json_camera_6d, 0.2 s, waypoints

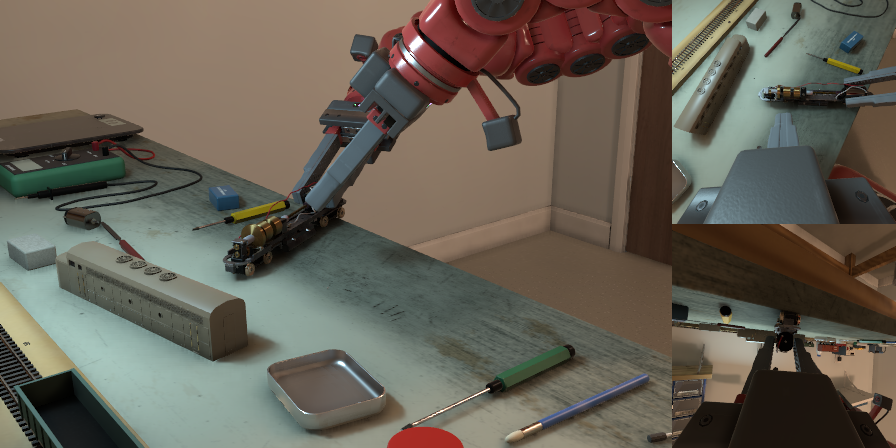R -19 -32 882, -40 67 -62, 89 13 -44, 26. L -12 -27 749, -58 67 46, 34 -32 89, 0. Camera 1140, -3 -95 -32
{"right": {"position": [-0.019, -0.032, 0.882], "rotation": [0.216, 0.729, 0.650, 0.890, 0.127, -0.438], "gripper": 0.026}, "left": {"position": [-0.012, -0.027, 0.749], "rotation": [-0.740, -0.671, 0.041, 0.338, -0.318, 0.886], "gripper": 0.000}}

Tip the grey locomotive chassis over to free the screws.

{"right": {"position": [-0.019, -0.033, 0.882], "rotation": [0.216, 0.729, 0.649, 0.890, 0.127, -0.438], "gripper": 0.026}, "left": {"position": [-0.012, -0.026, 0.749], "rotation": [-0.740, -0.671, 0.042, 0.338, -0.318, 0.886], "gripper": 0.000}}
